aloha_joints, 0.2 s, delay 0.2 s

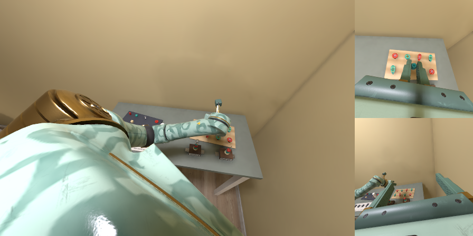R joints -18 33 37 141 -102 63 -49, 355 -279 444, 75 66 -7, 66 -75 1, 110. L joints 23 20 -41 110 25 -113 -82, 493 192 201, 66 28 -70, 38 -92 -1, 14. Torso joints 532. Base. Head 45 50. Camera 74 55 686, 45 46 -77, 71 -70 0
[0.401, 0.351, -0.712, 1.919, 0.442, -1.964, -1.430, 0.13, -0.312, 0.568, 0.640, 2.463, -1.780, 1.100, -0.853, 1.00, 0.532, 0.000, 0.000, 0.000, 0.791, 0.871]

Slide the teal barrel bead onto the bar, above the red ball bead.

[0.459, 0.360, -0.892, 1.913, 0.442, -1.756, -1.585, 0.00, -0.312, 0.569, 0.639, 2.463, -1.780, 1.100, -0.853, 1.00, 0.532, 0.000, 0.000, 0.000, 0.788, 0.871]
